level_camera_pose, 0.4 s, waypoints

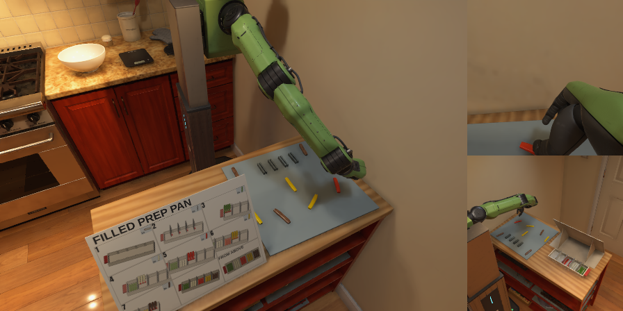R 386 725 662, -3 88 47, 100 2 2, 16, tips 15 25 124, 15 69 125, 6 43 75, -10 40 66. Base. Camera 830, -1 69 72, 100 1 0
R597681415497588547600502502016t500500500i500500500m500500500r500500500 B500500500

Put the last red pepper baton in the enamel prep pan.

R597702413500598518600500499016i499500500m500500499
